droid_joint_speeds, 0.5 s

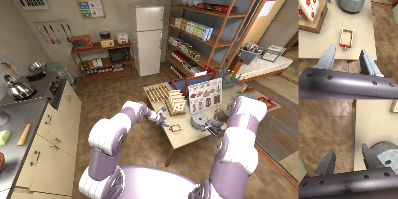R joints 20 61 -7 100 0 26 31, 479 -341 909, 1 -1 -100, 77 64 1, 65. L joints -11 39 60 51 88 36 47, 535 -36 905, 27 -65 -71, -92 -40 1, 60. Torso joints 790. Base. Camera 23 13 1668, 69 13 -71, 18 -98 0

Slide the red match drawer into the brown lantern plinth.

[0.00, 0.00, 0.00, 0.00, 0.00, 0.00, 0.00, 0.31, -0.04, 0.80, -0.23, -0.52, 0.13, -0.01, -0.12, 0.36, 0.000, 0.000, 0.000, 0.000]
